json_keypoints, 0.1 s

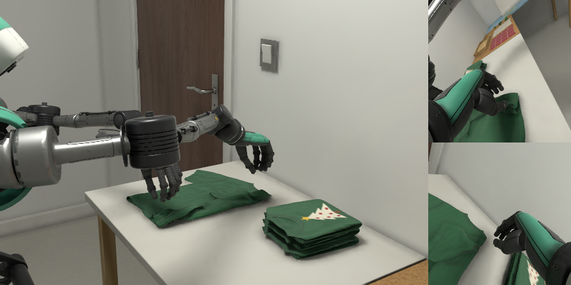R 754 -92 113, 26 -3 -96, 95 20 25, 3, tips 15 38 124, 21 56 125, 4 56 125, -13 56 122, -27 58 110. L 477 -58 79, 4 -19 -98, -24 95 -19, 24, tips 15 -27 124, 21 -66 125, 4 -67 125, -13 -67 121, -27 -69 109. Base. Camera -24 -1119 593, 51 81 -30, 85 -53 1
{"right": {"points": [722.8, -88.7, 228.3, 743.1, -94.6, 109.7, 765.1, -90.0, 115.5], "thumb": [15.1, 37.6, 124.2], "index": [21.2, 55.8, 125.1], "middle": [3.9, 55.7, 124.9], "ring": [-12.5, 56.1, 121.9], "little": [-27.3, 58.4, 109.5]}, "left": {"points": [472.7, -35.0, 196.4, 471.9, -36.5, 74.4, 482.7, -78.5, 82.9], "thumb": [14.9, -27.3, 124.4], "index": [21.1, -66.3, 125.4], "middle": [3.6, -66.7, 125.3], "ring": [-12.6, -67.1, 121.4], "little": [-27.4, -68.7, 108.8]}, "base": [0.0, 0.0, 0.000]}

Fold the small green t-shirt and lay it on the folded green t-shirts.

{"right": {"points": [722.8, -88.6, 228.2, 743.3, -94.5, 109.5, 765.0, -90.0, 115.3], "thumb": [14.9, 37.4, 124.6], "index": [21.2, 56.3, 125.6], "middle": [3.9, 55.6, 124.8], "little": [-27.2, 58.3, 109.5]}, "left": {"points": [473.8, -42.6, 206.8, 471.9, -38.9, 84.9, 485.6, -80.2, 91.4], "thumb": [14.8, -27.4, 124.4], "index": [21.2, -66.9, 125.3], "middle": [3.7, -66.7, 125.3], "ring": [-12.5, -66.4, 121.9]}, "base": [0.2, 0.3, 0.000]}
